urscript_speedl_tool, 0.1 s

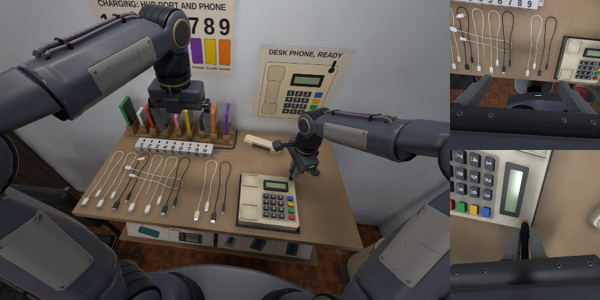R 236 566 398, 0 100 0, -19 0 98, 14. L -104 345 382, 0 100 0, 99 0 -12, 110. Base. Camera 1512, 0 75 66, 100 0 0

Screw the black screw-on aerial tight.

speedl(in_tool([-0.003, -0.002, 0.001, 0.00, -0.05, 2.18]), a=5) # right
rq_move(254) # right
speedl(in_tool([0.000, 0.000, 0.000, 0.00, 0.00, 0.00]), a=5) # left
rq_move(0) # left
set_base([0.000, 0.000, 0.00])
